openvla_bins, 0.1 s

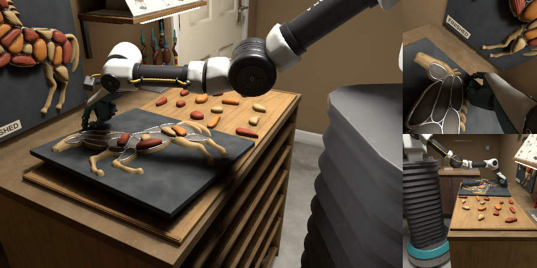R -261 -8 925, 10 90 43, -85 -15 50, 0, tips 32 78 94, 29 117 118, 5 40 64, -10 38 59, -22 37 54. Base. Camera 471, -1 -88 -47

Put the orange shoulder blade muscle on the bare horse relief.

131 129 126 128 128 128 0 128 128 128 128 129 127 128 128 128 128 128 128 128 128 128 128 128 128
